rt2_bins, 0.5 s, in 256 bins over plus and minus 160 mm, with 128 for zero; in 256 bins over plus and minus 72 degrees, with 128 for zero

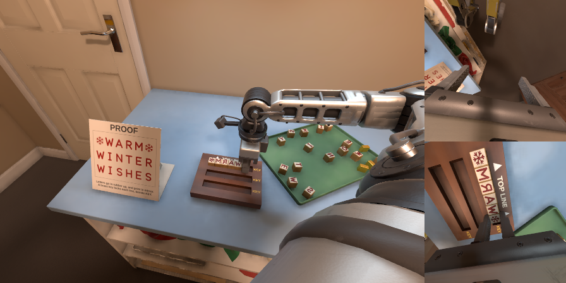R 334 -350 39, 0 0 -100, 66 -75 0, 21. L 283 189 277, 0 0 -100, 0 100 0, 110. Base. Head -37 43. Camera 106 -50 474, 58 -44 -68, -61 -79 0

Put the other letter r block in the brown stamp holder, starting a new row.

0 128 128 129 128 128 128 172 128 128 128 128 128 128 0 128 128 128 128 128
